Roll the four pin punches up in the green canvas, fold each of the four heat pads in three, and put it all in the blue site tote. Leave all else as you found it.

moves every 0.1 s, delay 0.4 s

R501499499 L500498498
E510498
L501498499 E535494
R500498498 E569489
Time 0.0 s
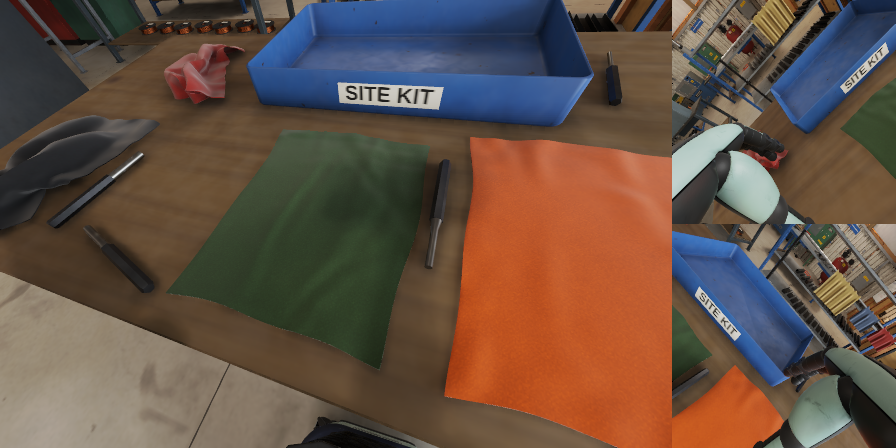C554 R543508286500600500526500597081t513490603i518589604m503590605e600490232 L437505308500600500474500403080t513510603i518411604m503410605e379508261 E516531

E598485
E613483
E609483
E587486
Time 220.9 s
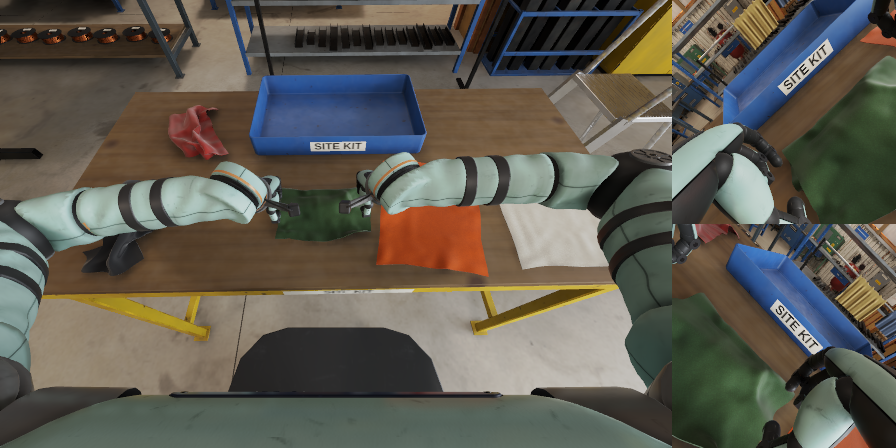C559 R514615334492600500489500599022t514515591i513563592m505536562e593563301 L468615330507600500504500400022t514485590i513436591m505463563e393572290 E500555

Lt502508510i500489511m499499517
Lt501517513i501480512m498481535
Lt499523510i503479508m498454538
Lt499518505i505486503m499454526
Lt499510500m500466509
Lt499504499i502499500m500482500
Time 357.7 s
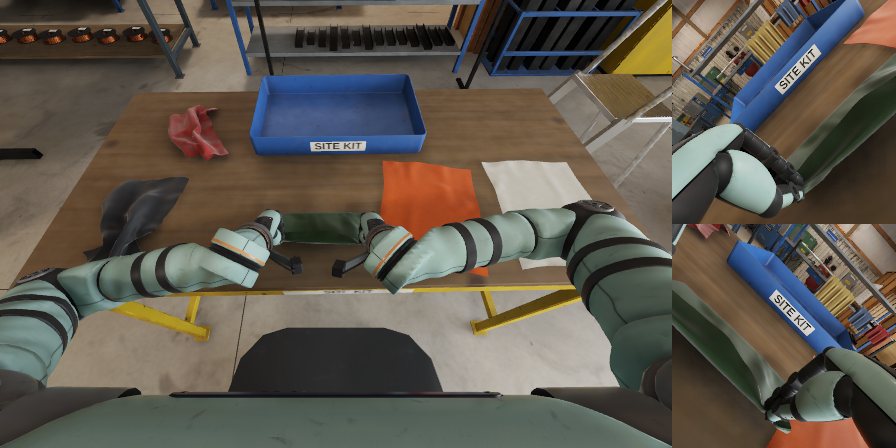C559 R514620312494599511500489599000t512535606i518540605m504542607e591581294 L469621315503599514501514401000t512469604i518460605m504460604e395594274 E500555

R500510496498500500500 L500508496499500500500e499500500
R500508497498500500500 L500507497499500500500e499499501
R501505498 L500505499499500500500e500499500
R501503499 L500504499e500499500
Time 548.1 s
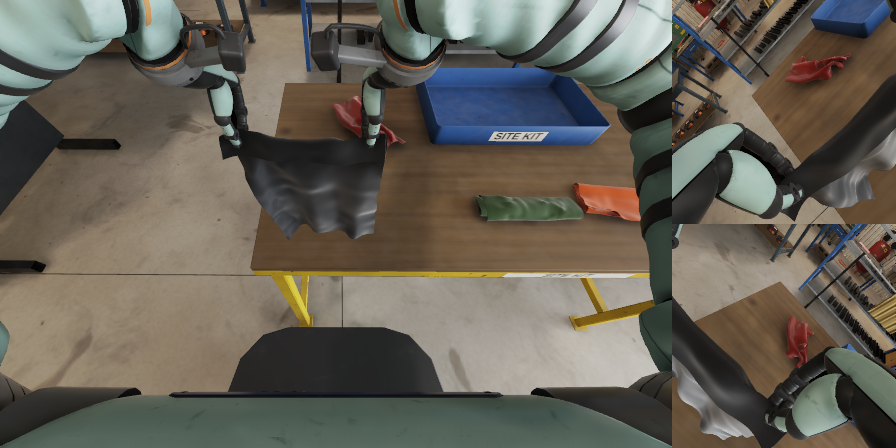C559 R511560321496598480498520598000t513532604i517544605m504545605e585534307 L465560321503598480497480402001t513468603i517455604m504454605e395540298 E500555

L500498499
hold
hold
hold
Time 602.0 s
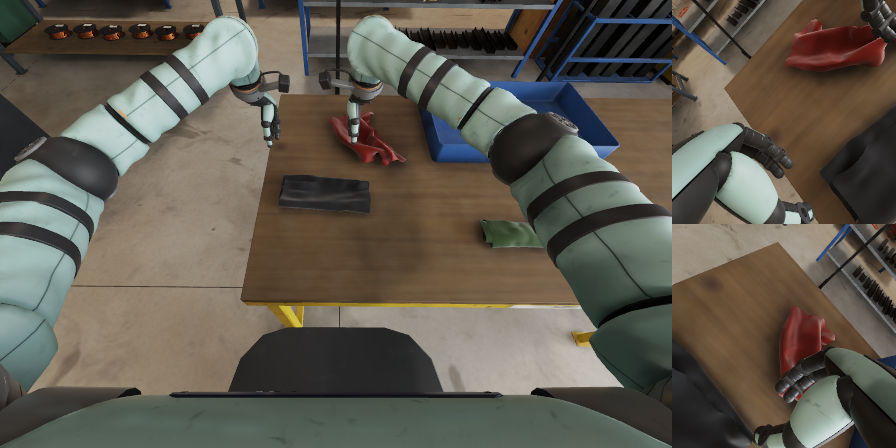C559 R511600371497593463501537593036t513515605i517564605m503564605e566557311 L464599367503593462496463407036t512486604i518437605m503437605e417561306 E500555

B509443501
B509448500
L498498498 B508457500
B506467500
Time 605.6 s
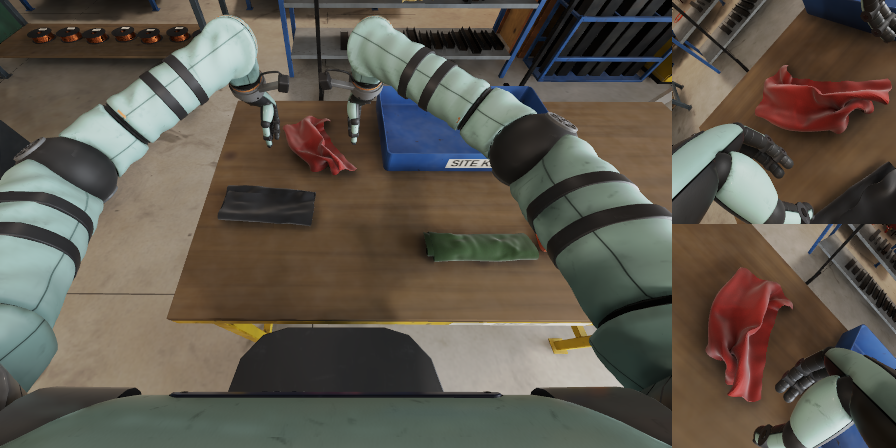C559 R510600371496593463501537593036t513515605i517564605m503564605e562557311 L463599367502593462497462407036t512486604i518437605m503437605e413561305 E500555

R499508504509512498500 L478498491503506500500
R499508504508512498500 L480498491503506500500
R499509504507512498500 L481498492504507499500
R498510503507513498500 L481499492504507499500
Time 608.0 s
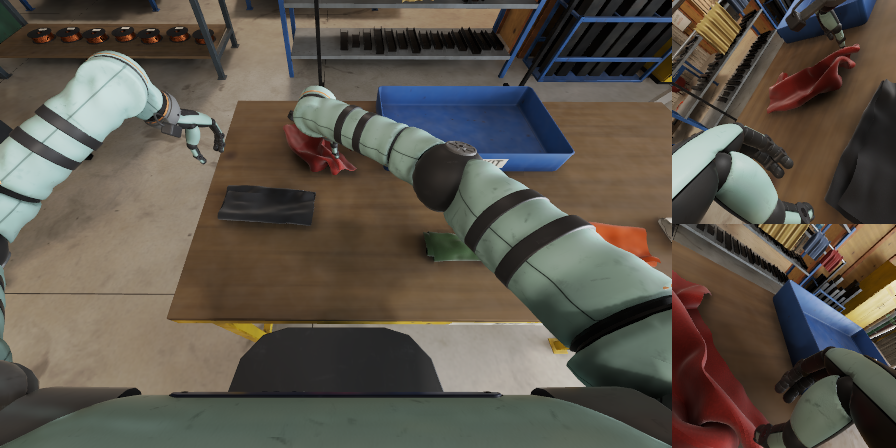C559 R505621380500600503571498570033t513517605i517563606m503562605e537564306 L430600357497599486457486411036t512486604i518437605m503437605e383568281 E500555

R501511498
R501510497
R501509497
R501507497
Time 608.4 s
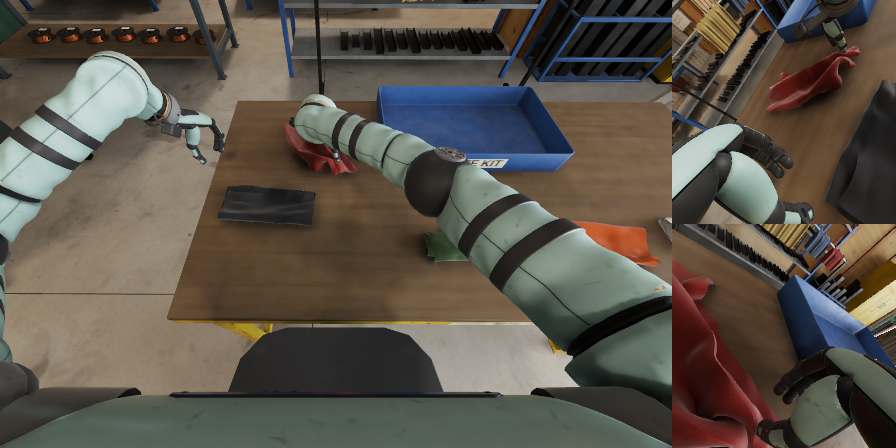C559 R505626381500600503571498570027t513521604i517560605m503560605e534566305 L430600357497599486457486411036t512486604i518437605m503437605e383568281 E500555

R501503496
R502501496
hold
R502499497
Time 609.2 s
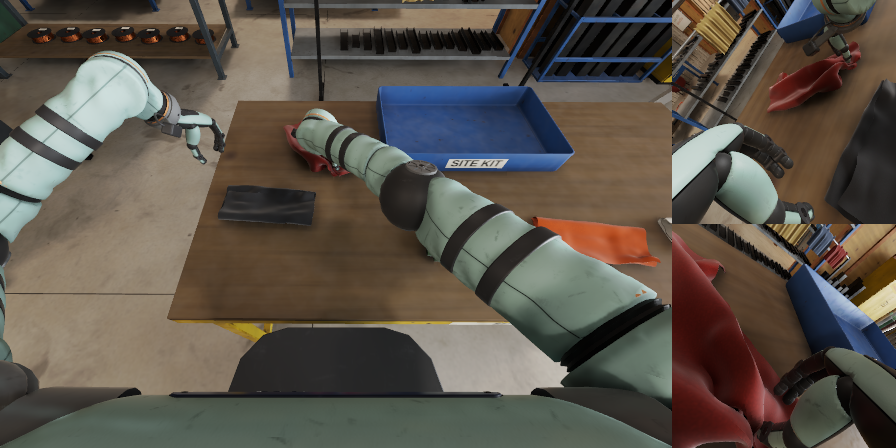C559 R505633381499600503571499570029t513519604i517560605m503560605e526567301 L430600357497599486457486411036t512486604i518437605m503437605e384568281 E500555

hold
R502499497
R502500497
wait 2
R503500497t499497501
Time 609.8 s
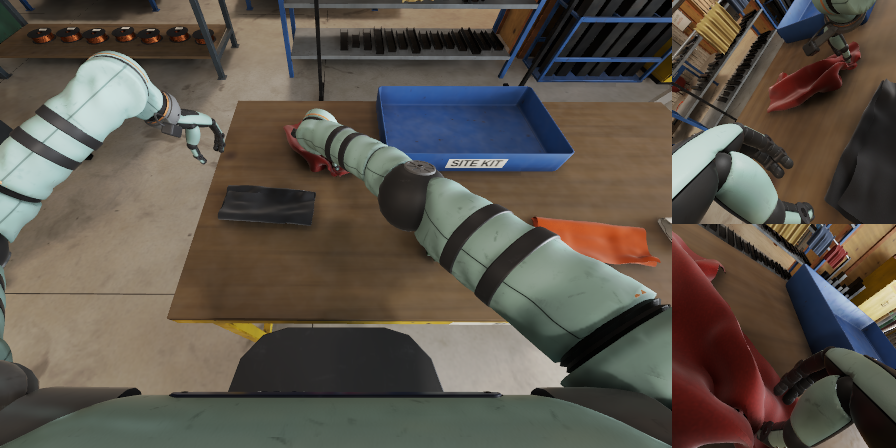C559 R504633381499600503571499570029t513519604i517560605m503560605e525567300 L430600357497599486457486411036t512486604i518437605m503437605e383568281 E500555

hold
hold
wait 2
Rt499497500e492500496
hold
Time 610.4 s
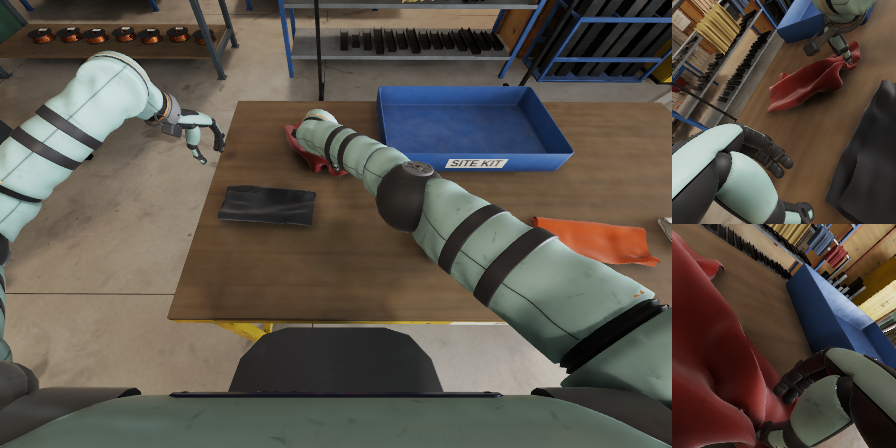C559 R505633381499600503571499570029t513518605i517560605m503560605e525567300 L430600357497599486457486411036t512486604i518437605m503437605e383568281 E500555

hold
hold
Rt500505500i500495500m500495500
Rt500511500i500490500m500489500
Rt500512500i500489500m500489500
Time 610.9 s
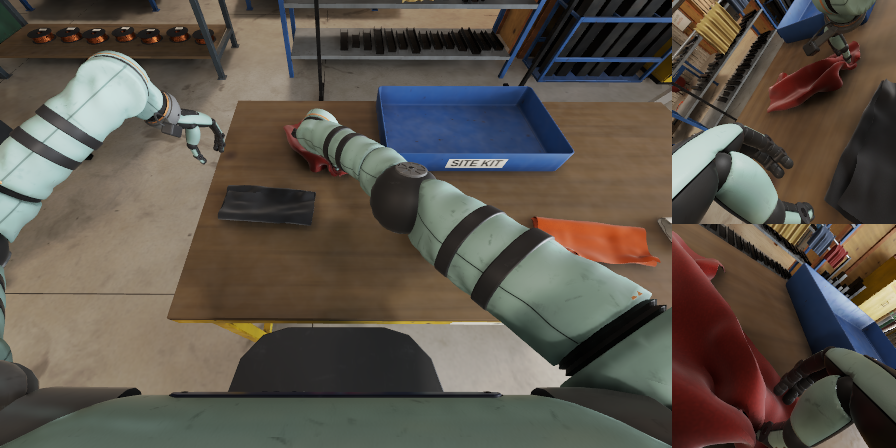C559 R505633381499600503571499570030t513518605i517560605m503560605e522566299 L430600357497599486457486411036t512486604i518437605m503437605e384568281 E500555

Rt500505499i500498499m500499499
Rt501511497i500494498m500497499
Rt501515495i500491497m500496498
R503500497
R503500497t501509497
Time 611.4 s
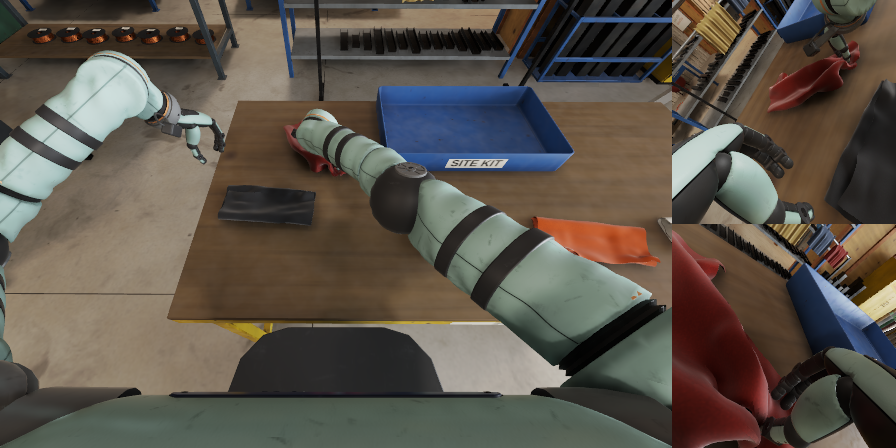C559 R505633381499600503571499571015t513524605i517553606m503552605e522566299 L430600357497599486457486411036t512486604i518437605m503437605e384568281 E500555

hold
hold
R502499497m500497500
R502500497
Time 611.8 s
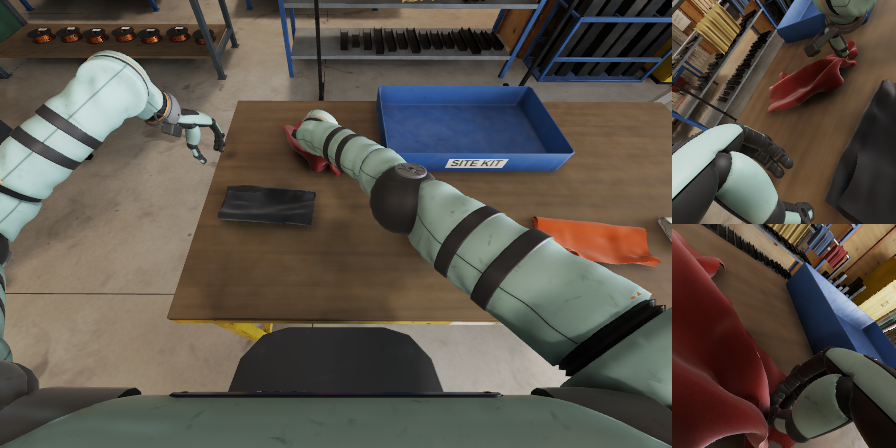C559 R505633381499600503571499570001t513534602i518546604m503549604e522567299 L430600357497599486457486411036t512486604i518437605m503437605e384568281 E500555

Rt501505499i500496499
hold
R502499497
Rm500498499
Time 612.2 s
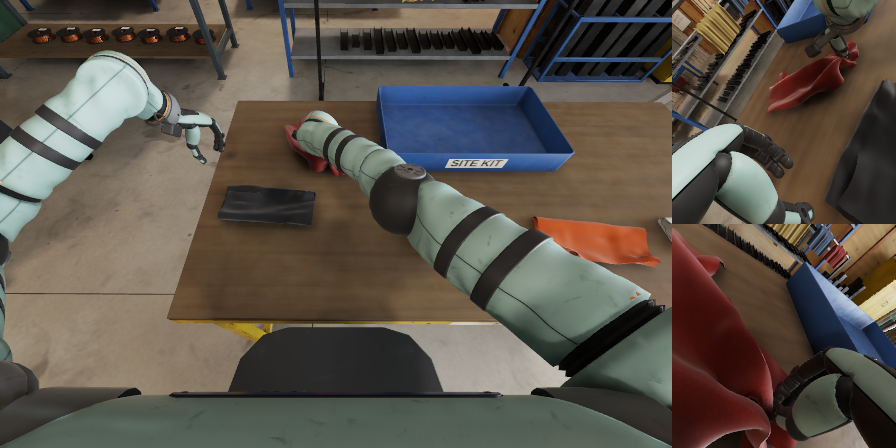C559 R505634380499600503571499570000t513537602i518545603m503548604e522567299 L430600357497599486457486411036t512486604i518437605m503437605e383568281 E500555

Rt501503499
Rt500501500i499498500m500499500
Rt500499501i499499500
Rt500498501
Ri500499500
Rt500497501i500499500m500501501
Rt500496501i501500500
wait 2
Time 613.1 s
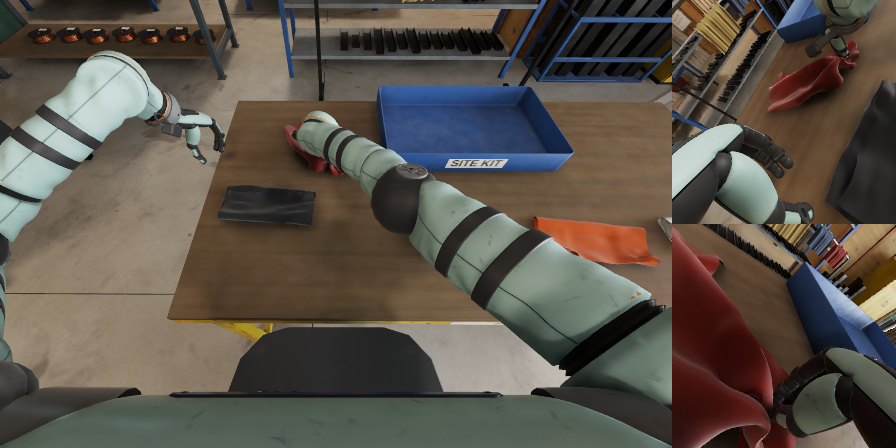C559 R505634381499600503571498570000t513537603i518546605m503545604e523567299 L430600357497599486457486411036t512486604i518437605m503437605e384568281 E500555

Rt500499500i499498499m501500500e507502503
Rt500503499i499495498m500499499
Rt501507498i499493498m500498499
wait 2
Rm500498500
hold
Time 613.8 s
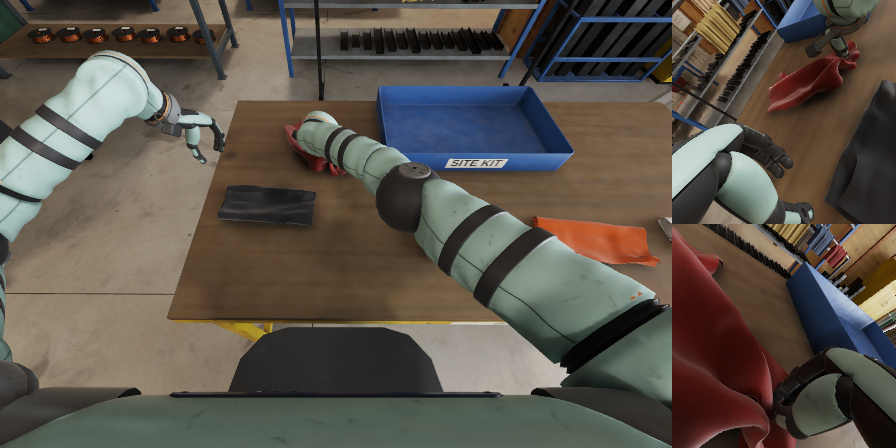C559 R505634380499600503571499570000t513537602i517544604m503545604e524567300 L430600357497599486457486411036t512486604i518437605m503437605e383568281 E500555

hold
Rt501506498i499494498
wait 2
R502497497i500494497m500498499
R501495497
R501491497
R502489495t502507498
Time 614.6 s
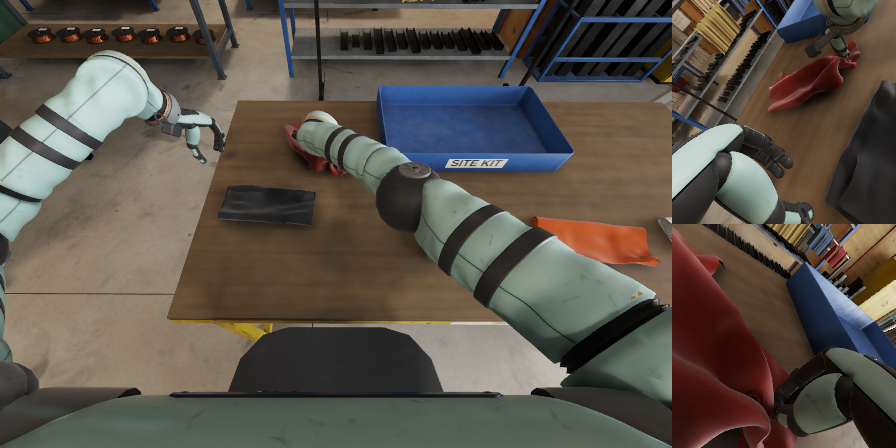C559 R505634381499600503571498570000t512538602i517544605m503544604e525567300 L430600357497599486457486411036t512486604i518437605m503437605e384568281 E500555

R503491494500500500500
R503493494e511496505
R504494493500499500500e513496506
R504494493e513499504
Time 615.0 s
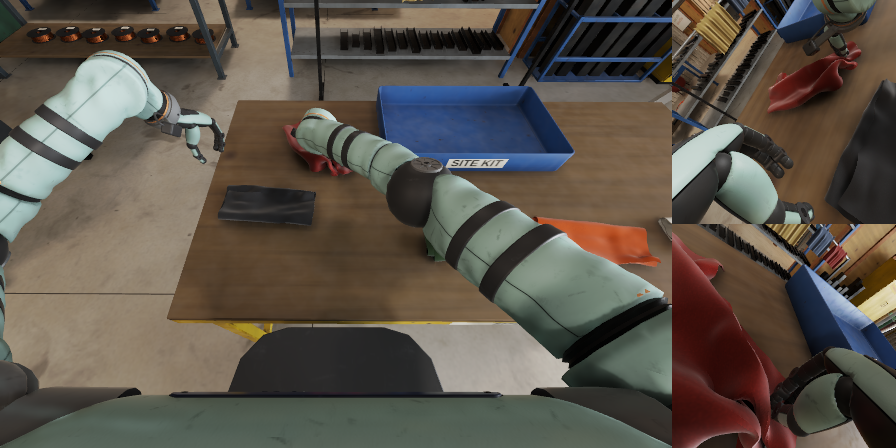C559 R505632380499600503571498570000t512538602i518544604m503543604e528567302 L430600357497599486457486411036t512486604i518437605m503437605e384568281 E500555

Re505500501
hold
hold
R502496498t502505498i499494498
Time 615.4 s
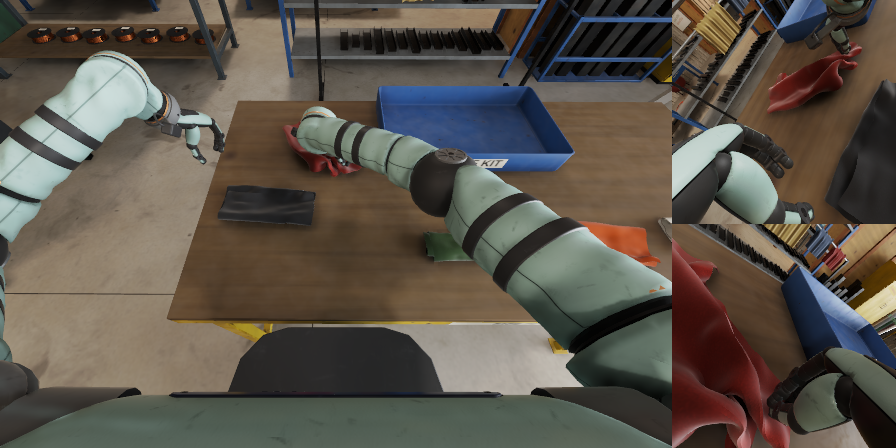C559 R505630378500600503570498571000t512539603i518544605m503543604e537566305 L430600357497599486457486411036t512486604i518437605m503437605e383568281 E500555

R503494499t501496500i500502500m500506501
R504492500t501482502i501514501m500516502
R505491500t501475502i501518501m499520502
R505490499t500478501i500519500m501514500
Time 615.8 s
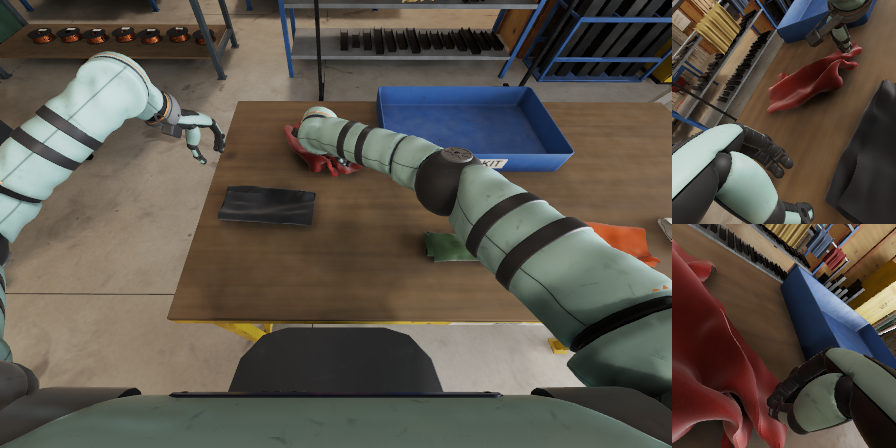C559 R506629378500600503570498571000t512539603i518544605m503543604e539566306 L430600357497599486457486411036t512486604i518437605m503437605e383568281 E500555

R504490499t500487500m501510500
R504490500500501500500
R504490500m500503500
R504491500
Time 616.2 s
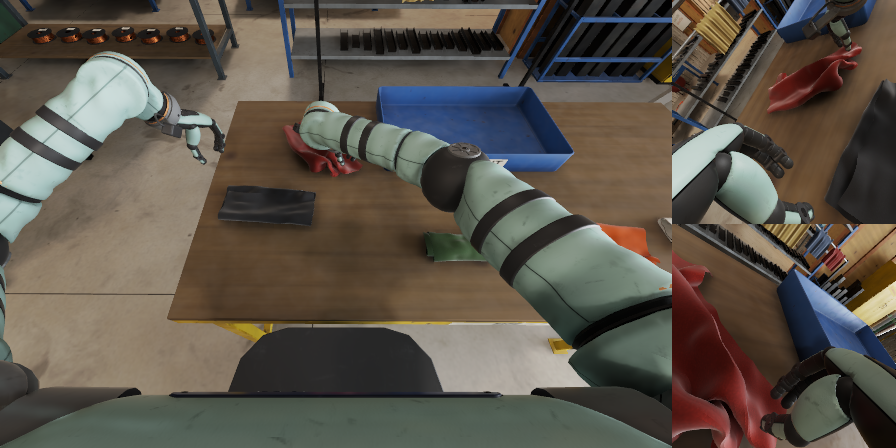C559 R507626379500600503570498571024t513522605i519557606m503559606e541565307 L430600357497599486457486411036t512486604i518437605m503437605e383568281 E500555

R504493500
R503494499
R502495499
hold
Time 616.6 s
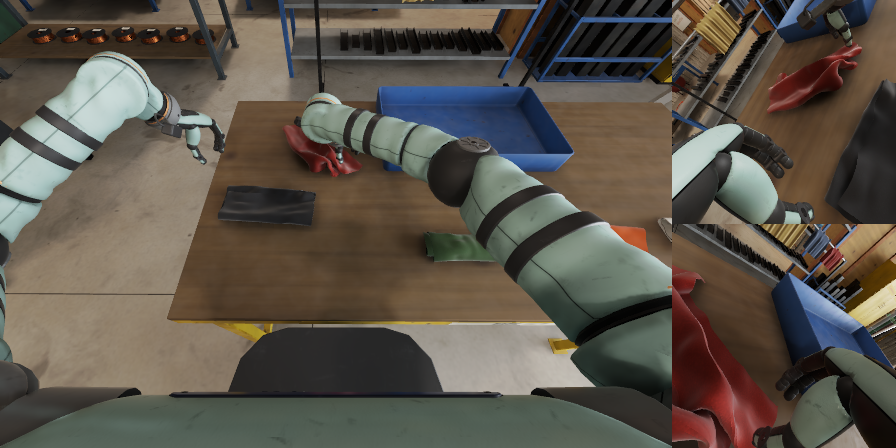C559 R508623379500600503571498571040t512513604i518566605m504565605e543564308 L430600357497599486457486411036t512486604i518437605m503437605e383568281 E500555

hold
hold
hold
hold
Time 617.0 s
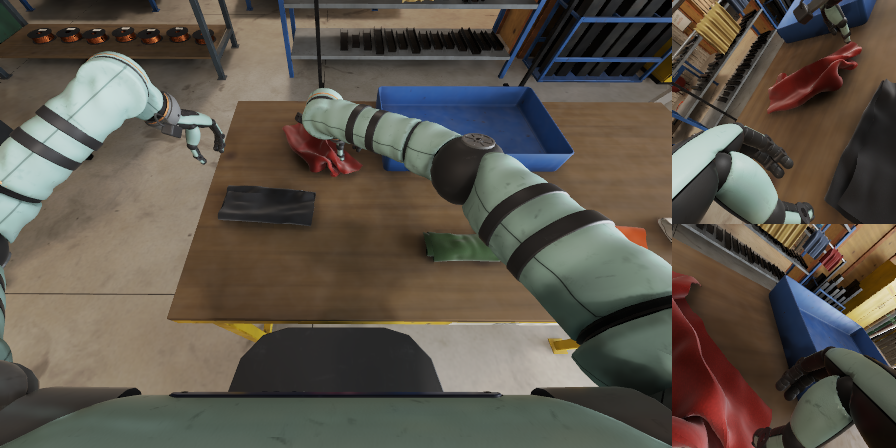C559 R509621380500600503571498571040t512513604i518566605m503565605e544563308 L430600357497599486457486411036t512486604i518437605m503437605e383568281 E500555

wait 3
R502498498
hold
R502498498
hold
hold
R501501500500501501500t500502500i500498500m500499500
R500504502499501501500t500505500
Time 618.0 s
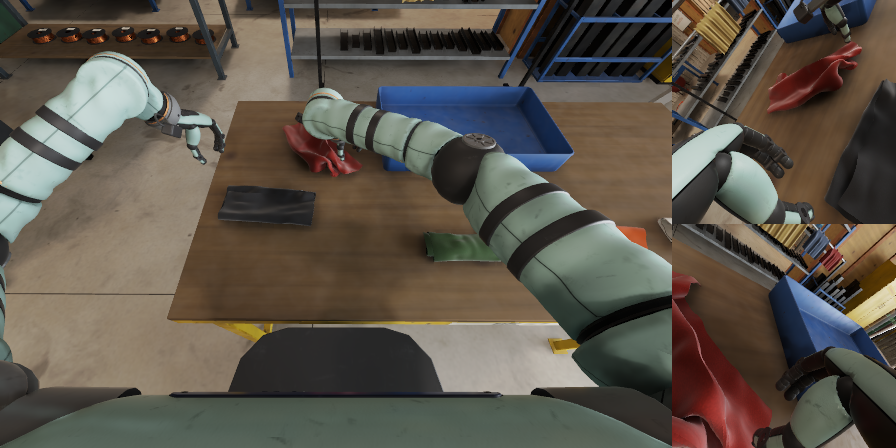C559 R509621380500600503571498571040t512513604i518566605m503565605e544563308 L430600357497599486457486411036t512486604i518437605m503437605e383568281 E500555

R500506503499502501500t500501500
R499508503499502501500
R500510502t500499500
R500509501500501501500
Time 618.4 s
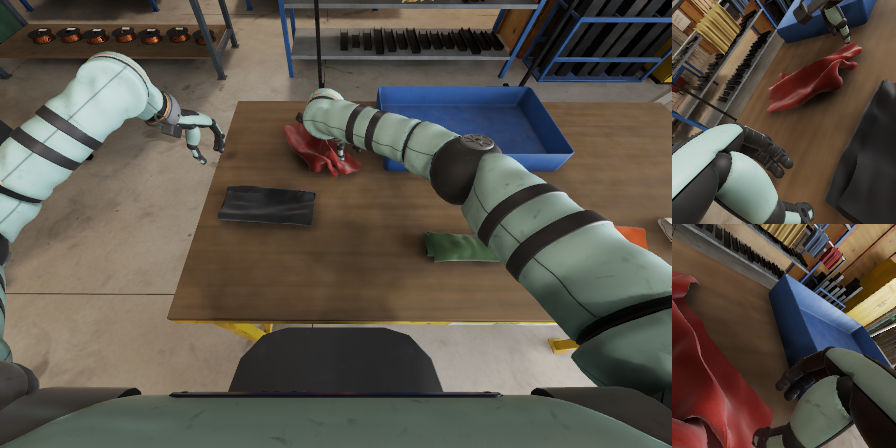C559 R509622380499600502571499570039t512514604i518565605m503565605e543563308 L430600357497599486457486411036t512486604i518437605m503437605e383568281 E500555

R501509499
R502508497501500500500e474503487
R502504497e481502490
Re493501496
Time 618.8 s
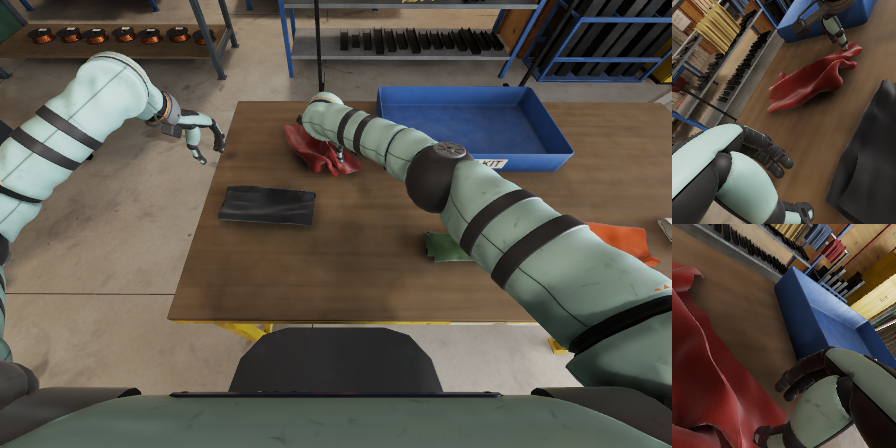C559 R508627382498600500573501568037t512515604i518564605m503565605e535564305 L430600357497599486457486411036t512486604i518437605m503437605e383568281 E500555

R502498497
hold
hold
hold
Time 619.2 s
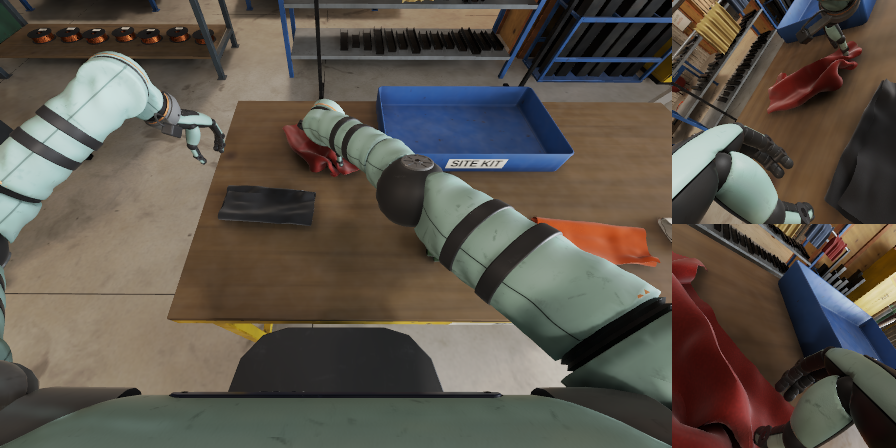C559 R508630382497600501573501568037t512515604i518564605m503565605e524565301 L430600357497599486457486411036t512486604i518437605m503437605e384568281 E500555

hold
hold
R502500496
R503501496
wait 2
R502498497
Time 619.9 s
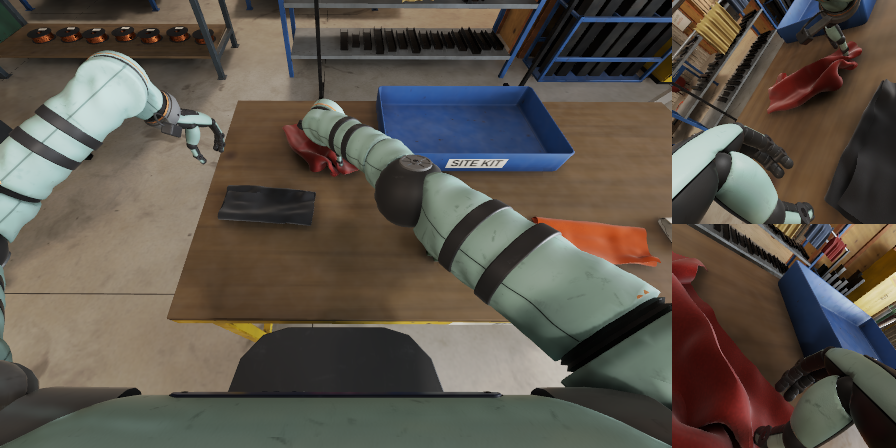C559 R508630382498600501573501568037t512515604i518564605m503565605e524565300 L430600357497599486457486411036t512486604i518437605m503437605e383568281 E500555

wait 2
Rt500503500i500498500m500497500
Rt500508500i500492500m500492500
Rt500512500i500489500m500488500
Rt500511500i500489500m500488500
Rt500506500i500494500m500495500
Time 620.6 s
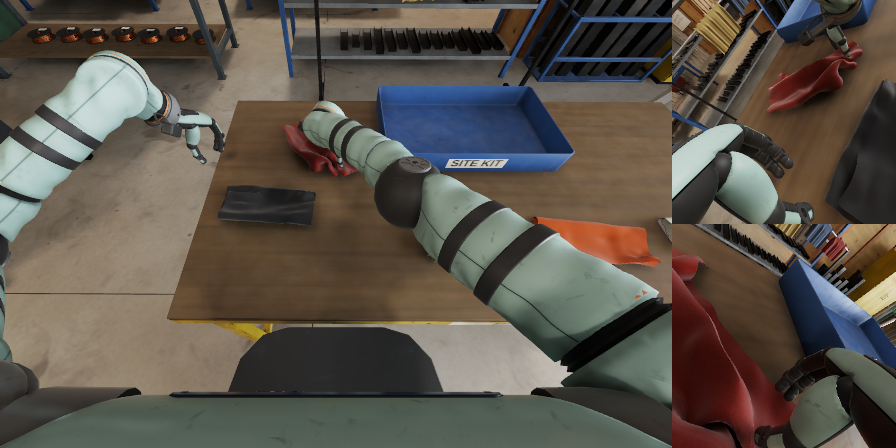C559 R508631382498600501573501568037t512515604i518564605m503564605e524565300 L430600357497599486457486411036t512486604i518437605m503437605e383568281 E500555

Rt501504499m500499499
Rt500501500i500499500m500498500
Rm500499500
Rt500504499i500497499m500498500
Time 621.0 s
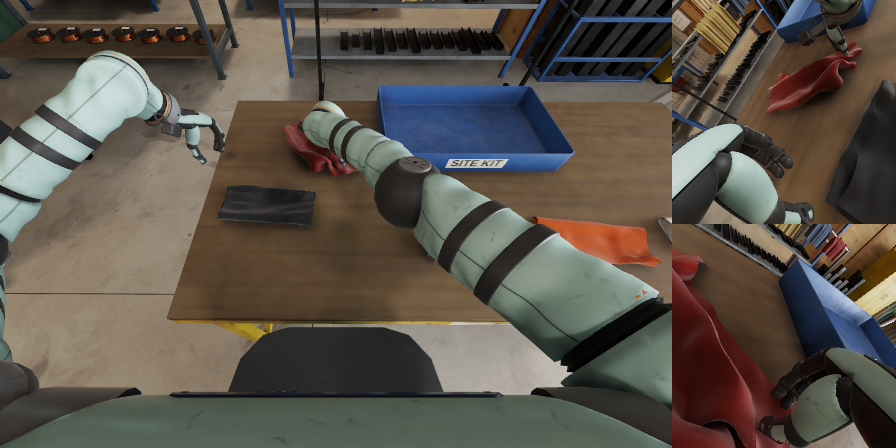C559 R508631382498600501573501568015t513526605i518553605m503552605e524565300 L430600357497599486457486411036t512486604i518437605m503437605e383568281 E500555

Rt500501500i500499500m500498500
Rt500502500m500499500
Rt500505498i500497499m500498499
Rt500501500i500498500m500498500
R502499496t500503499
R503500496t501506498i499496499m500497499
R503500496t500498501i500501500m500501500
R502500497t500502500i500498500m500499500
R502499497t499496502i500501501m500501501
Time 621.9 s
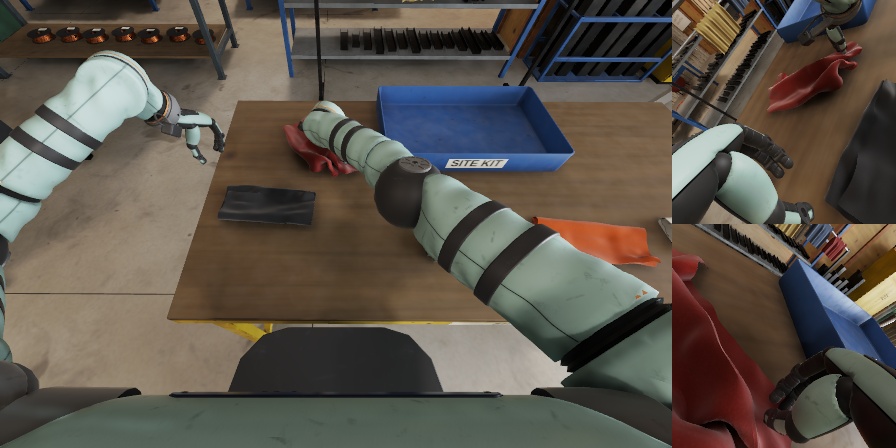C559 R508631382498600501573501568004t513532603i518549604m503549605e524565300 L430600357497599486457486411036t512486604i518437605m503437605e383568281 E500555

Rt500501500i500499500m500499500
R502498497t500498501i500501500m500501500
hold
hold
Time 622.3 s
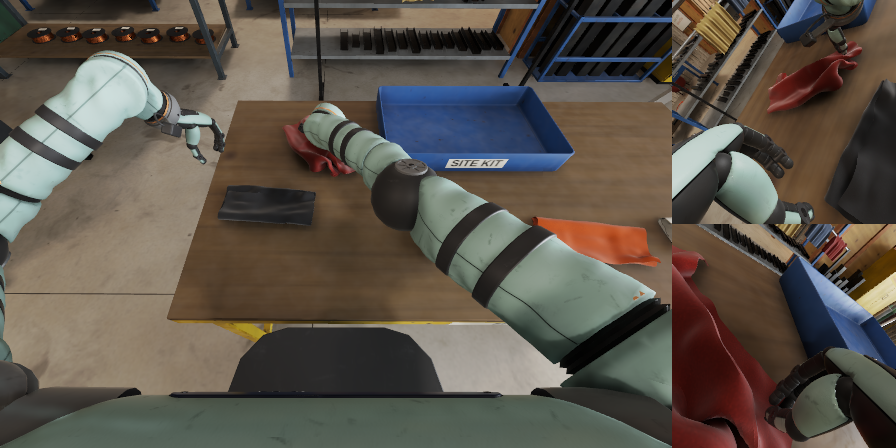C559 R509632382498600501573501568003t513533603i518548605m503548605e523566300 L430600357497599486457486411036t512486604i518437605m503437605e384568281 E500555

Rt500499500e509501503
hold
hold
R502497497t500495500i500504500m500504500
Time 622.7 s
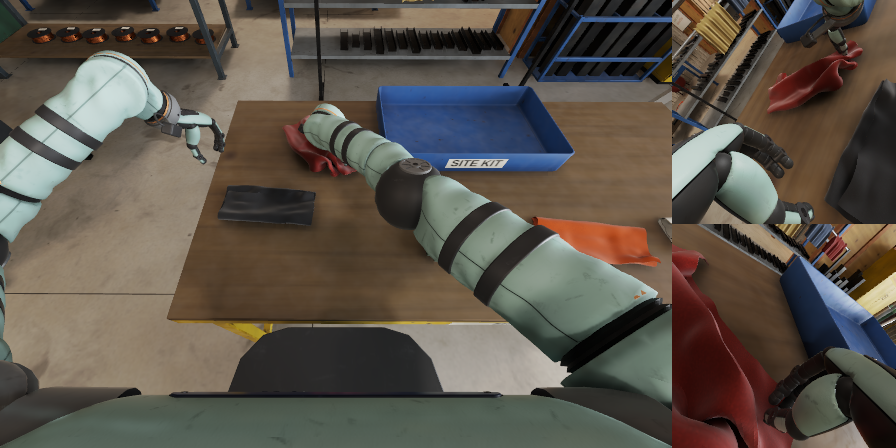C559 R508632382498600501573501568004t513532604i518548605m503548605e524566300 L430600357497599486457486411036t512486604i518437605m503437605e383568281 E500555

R501495497t500490500i500510500m500510500
R501494497t500485500i500515500m500513500
R501493498t500487500m500512500
R502492498e507497504
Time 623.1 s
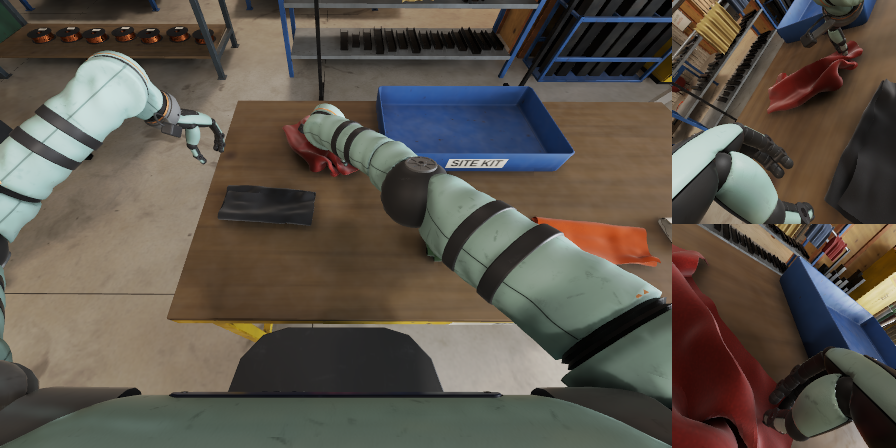C559 R508632382498600501573501568005t513531604i518548605m503549605e526566301 L430600357497599486457486411036t512486604i518437605m503437605e383568281 E500555

R502492497
R502494497
R502495497
R501495497
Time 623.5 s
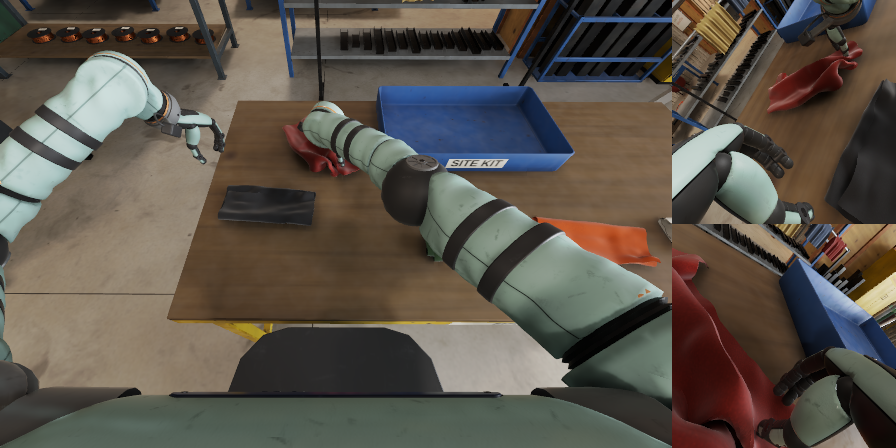C559 R508631382498600501573501568030t513518604i518561605m503560605e526565301 L430600357497599486457486411036t512486604i518437605m503437605e383568281 E500555

R501495497
hold
hold
hold
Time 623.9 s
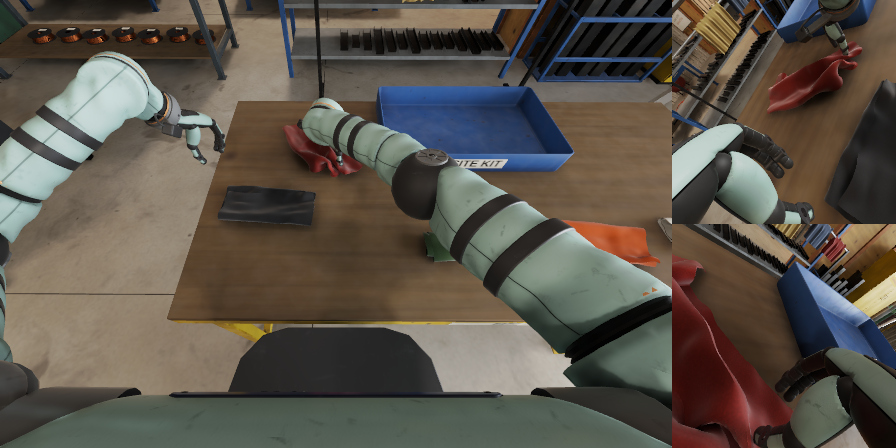C559 R508629382498600501573501568037t513515604i518564605m503564605e530565303 L430600357497599486457486411036t512486604i518437605m503437605e383568281 E500555

R502498497
hold
hold
hold
hold
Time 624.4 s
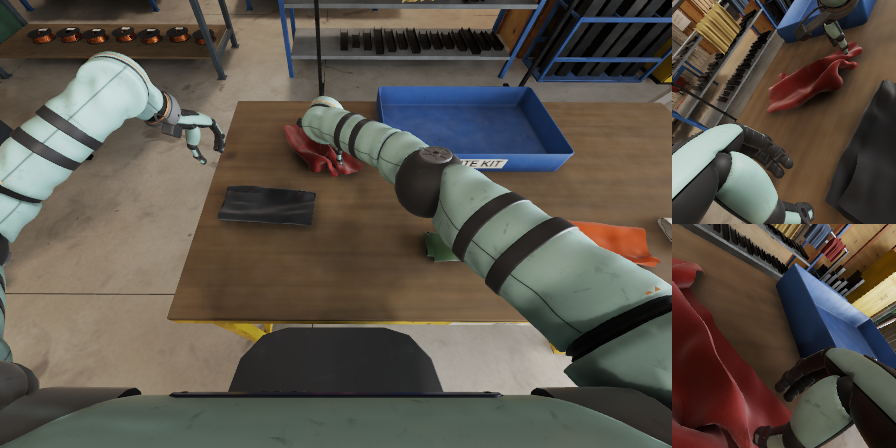C559 R508628382498600501573501568037t513514604i518564605m503564605e531564304 L430600357497599486457486411036t512486604i518437605m503437605e383568281 E500555

R502497497 L501500499
Re508501505 L501503499e498499502
R502497497e514504509 L501507499e496499502
Re516508511 L501511499e496504503
R502497499e517509512 L501513500e496508503
Re516510512 L501515499e496510504
Re514511511 L501516499e496512504
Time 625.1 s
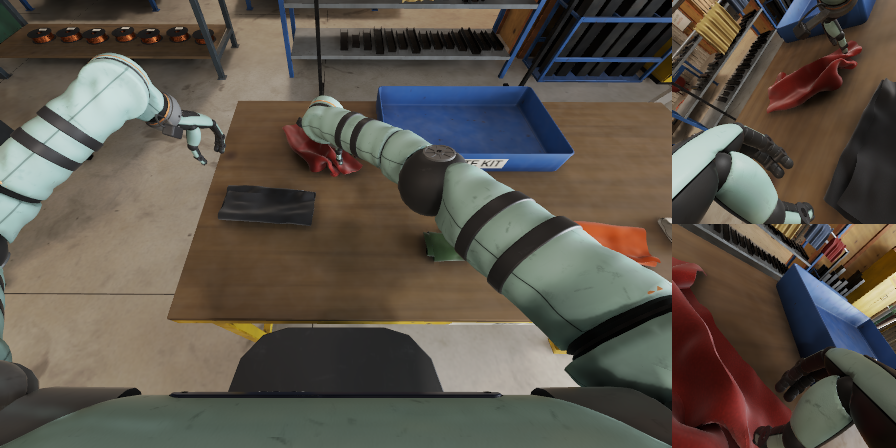C559 R508628382498600501573501568037t513514604i518564605m503564605e533564305 L430601357497599486457486411036t512486604i518437605m503437605e383567281 E500555

Re512511510 L501515499500500500500e496512504
Re509511509 L501514498e497511504
R501498498e507510508 L501512498e497510503
Re504508506 L501509499e498507503
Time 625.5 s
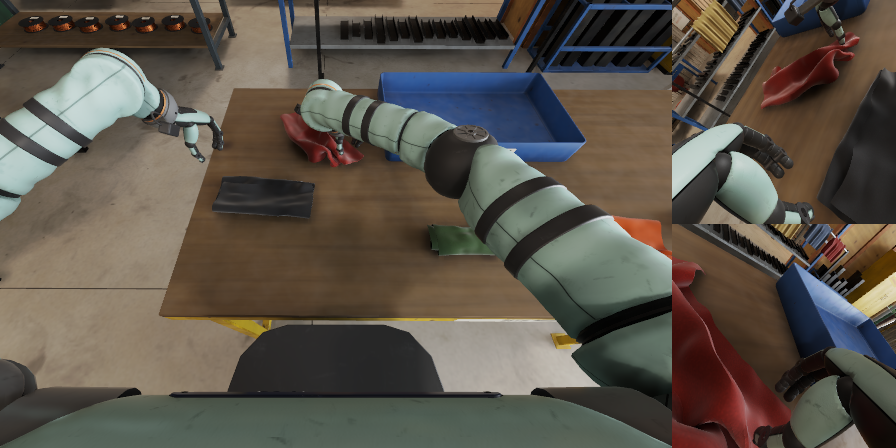C560 R508620379498600501573501568037t513514604i518564605m503564605e541560307 L430601354497599485457486411036t512486604i518437605m503437605e381563279 E500555

R501499498e501506504 L501506499e499505503
Re499503502 L500501498e499501502
Le500499501
hold
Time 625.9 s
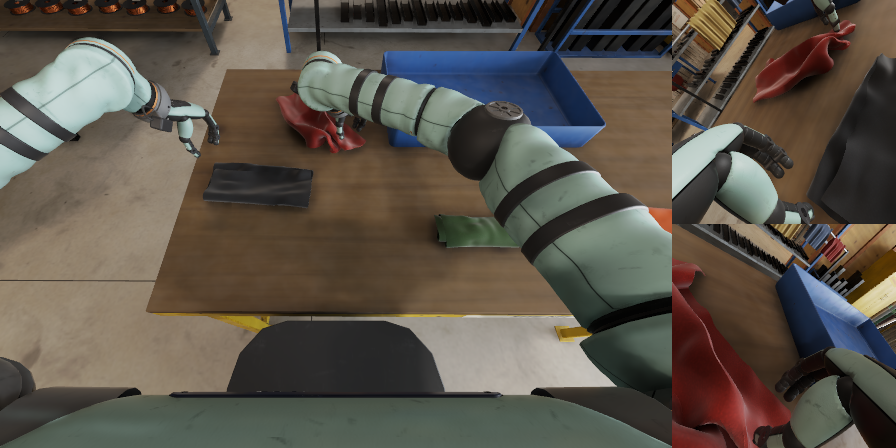C562 R508611375498600501573501568037t513514604i518564605m503564605e547556307 L430599350497599485457486411036t512486604i518437605m503437605e378558275 E500555

hold
hold
hold
R501501499
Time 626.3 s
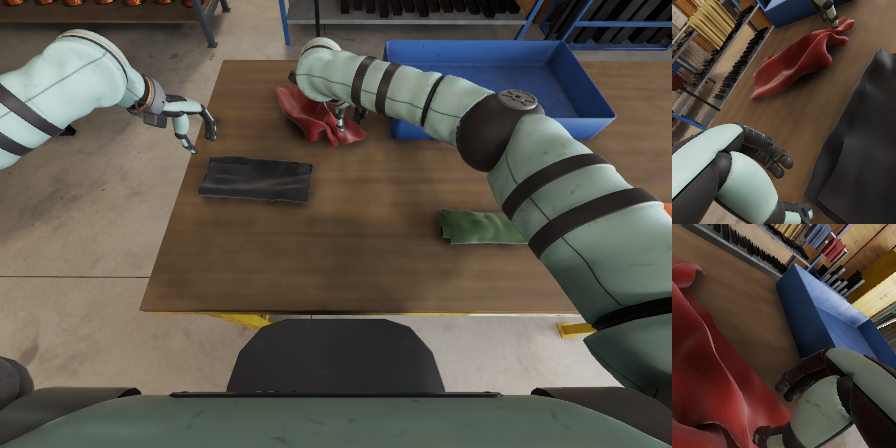C563 R508608373498600501573501568037t513514604i518564605m503564605e549554307 L430598348497599485457486411036t512486604i518437605m503437605e378556274 E500555

R501503499
R501505499
R501506499
R501506500
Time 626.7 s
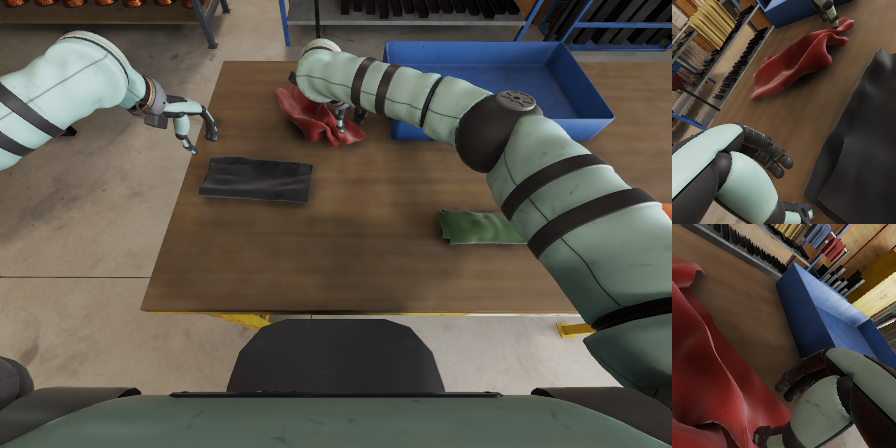C563 R508609374498600501573501568037t513514604i518564605m503564605e548555307 L430598348497599485457486411036t512486604i518437605m503437605e378556274 E500555

R502505500
R501503499
R501502498
hold
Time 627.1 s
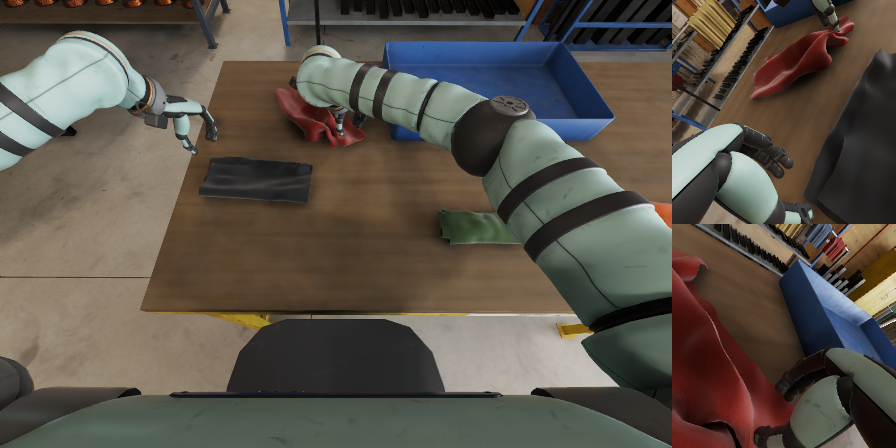C563 R508612374498600501573501568037t513514604i518564605m503564605e547556307 L430598348497599485457486411036t512486604i518437605m503437605e378556274 E500555

hold
hold
R501499499
R501500499
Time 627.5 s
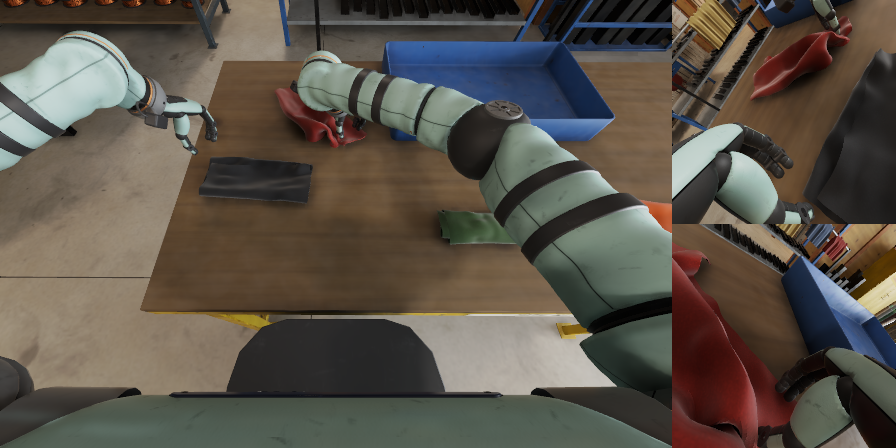C563 R508614374498600501573501568037t513514604i518564605m503564605e547557307 L430598348497599485457486411036t512486604i518437605m503437605e378556274 E500555

R501501498
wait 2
R501501499
R501502499
hold
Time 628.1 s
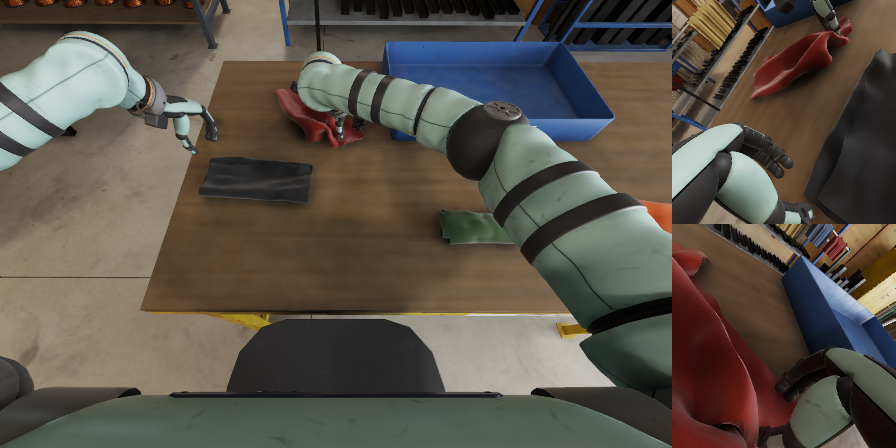C563 R508614374498600501573501568037t513514604i518564605m503564605e546557307 L430598348497599485457486411036t512486604i518437605m503437605e378556275 E500555

hold
Rt500501501
hold
hold
Rt500506500i500495500m500495500
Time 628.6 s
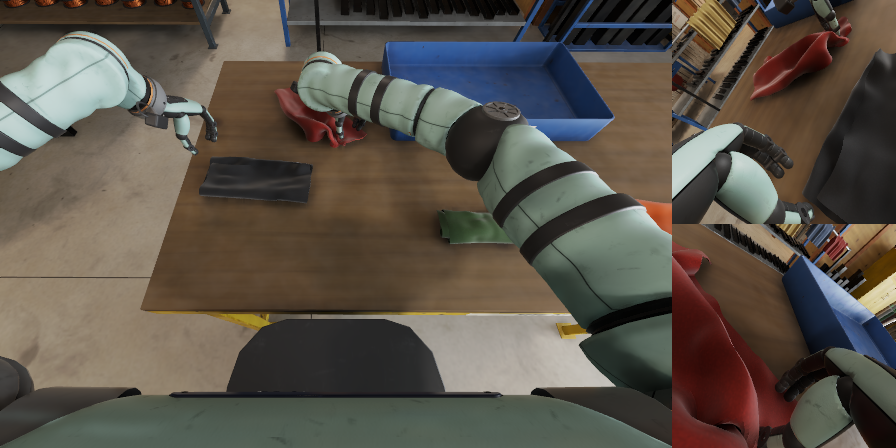C563 R508614375497600501573501568037t512514604i518564605m503564605e546558307 L430598348497599485457486411036t512486604i518437605m503437605e378556275 E500555

Rt500511499i500490500m500489500
Rt500513499i500489500m500488500
R502502499t500502500i500489500m500488500
Rt501504499i500499500m500500499
Rt501509498i500497499m500499499
Rt501502500i500499500m500498500
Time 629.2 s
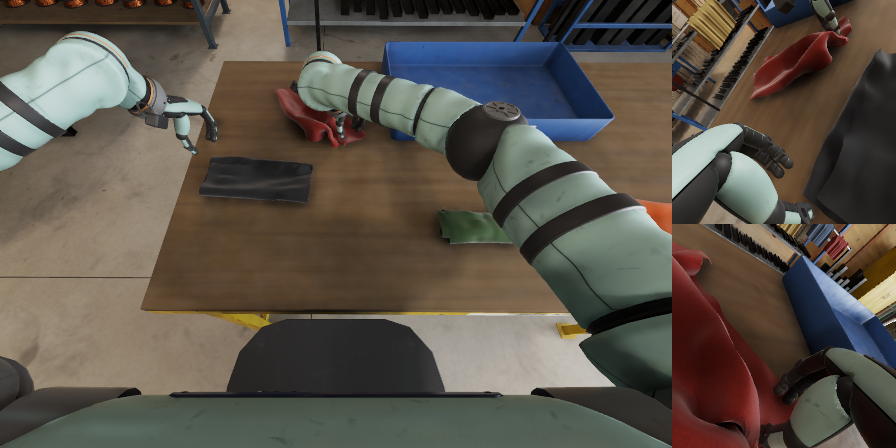C563 R508614375497600501573502568027t512518605i518558605m503558605e546558307 L430598349497599485457486411036t512486604i518437605m503437605e378556275 E500555

Rt501504501i500497501
Rt500503501i500497501
Rm500498500
Rt500506500
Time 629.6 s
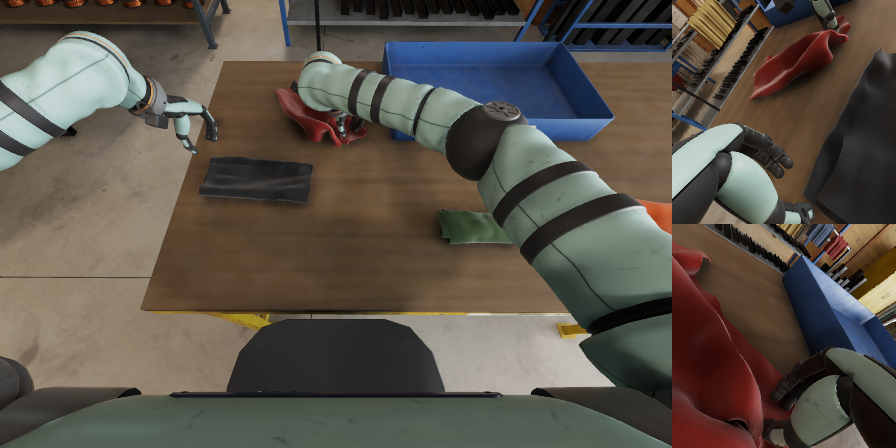C563 R508614375497600501573501568016t512524604i518552605m503552604e546558307 L430598348497599485457486411036t512486604i518437605m503437605e378556275 E500555

Rt501506499i500496499m500498500
Rt500503499i500499499m500500501
Rt500504499m500501500
Ri500502500m500501500
Rt500504500
